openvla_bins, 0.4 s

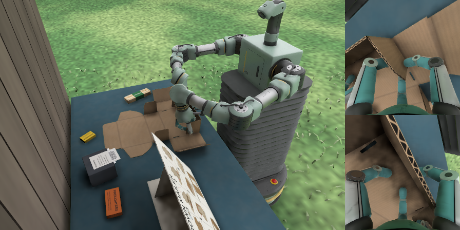R 74 1 1391, 16 76 63, 72 34 -60, 52, tips 0 -33 134, 30 17 136, -29 18 134. L 81 78 1250, 22 74 64, 29 57 -77, 5, tips 0 12 133, 8 -7 132, -7 -6 131. Base. Camera 853, -3 -79 -61

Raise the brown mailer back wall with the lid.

127 129 128 130 133 121 98 128 128 128 128 128 128 127 128 129 90 132 116 123 118 141 54 128 136 128 137 124 129 119 125 129 128 128 128
